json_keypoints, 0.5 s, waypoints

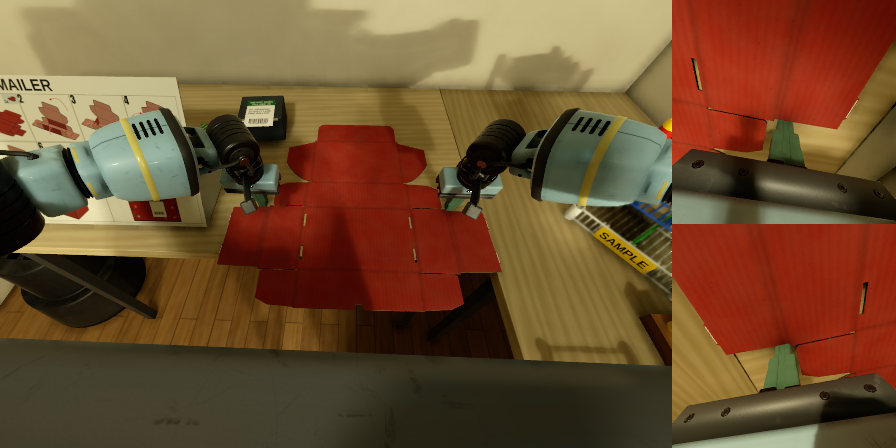R 588 -250 814, 18 0 -98, 0 100 0, 0. L 584 193 814, 19 0 -98, 0 100 0, 0. Base. Head 2 56. Camera 170 3 1333, 56 2 -83, 4 -100 0
{"right": {"points": [566.4, -250.0, 931.6, 588.4, -260.4, 813.7, 588.4, -240.4, 813.6]}, "left": {"points": [561.4, 192.9, 931.5, 584.4, 203.5, 813.8, 584.4, 183.5, 813.7]}, "base": [0.0, 0.0, 0.000], "head": [0.039, 0.971]}

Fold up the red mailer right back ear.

{"right": {"points": [599.1, -283.3, 952.4, 602.5, -271.0, 832.6, 608.0, -251.9, 836.5]}, "left": {"points": [510.0, 148.9, 952.4, 531.8, 159.7, 834.4, 532.0, 139.6, 834.3]}, "base": [0.0, -0.1, 0.000]}
